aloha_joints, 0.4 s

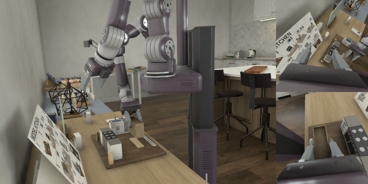R joints -27 27 77 83 100 46 -12, 183 54 917, -30 65 -70, 91 42 1, 46. L joints 49 0 27 132 70 45 30, 324 269 1156, 51 -43 -75, -64 -77 0, 71. Torso joints 857. Base. Camera 88 1094 1276, 7 -98 -19, -100 -6 -5
[0.847, 0.000, 0.473, 2.307, 1.213, 0.786, 0.520, 0.76, -0.468, 0.480, 1.352, 1.450, 1.745, 0.809, -0.204, 0.49, 0.857, 0.000, 0.000, 0.000]

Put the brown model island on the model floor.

[0.844, 0.003, 0.473, 2.304, 1.214, 0.785, 0.522, 0.76, -0.466, 0.482, 1.348, 1.449, 1.740, 0.809, -0.200, 0.38, 0.857, 0.000, 0.000, 0.000]
